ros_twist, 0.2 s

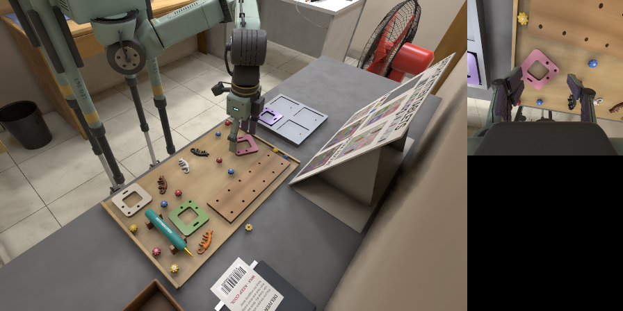R 652 82 52, 0 0 -100, 30 -95 0, 80. Base. Camera 996 -302 520, -48 50 -72, 70 72 3

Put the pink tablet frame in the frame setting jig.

twist: {linear: {x: -0.009, y: 0.028, z: 0.002}, angular: {x: 0.00, y: 0.00, z: 1.39}}
gripper: {position: 0.080}
cmd_vel: {linear: {x: 0.000, y: 0.000}, angular: {z: 0.00}}
